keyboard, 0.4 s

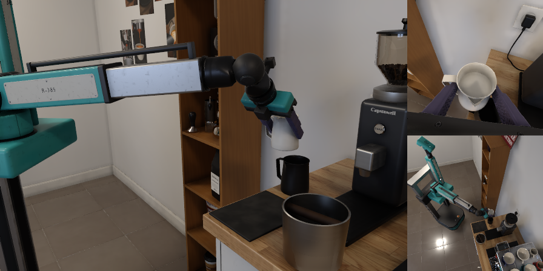R 224 276 916, 46 71 53, 75 1 -67, 75. Camera 1347, -1 30 96, 100 3 0

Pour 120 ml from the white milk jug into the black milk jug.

> d9 i3 l3 x10
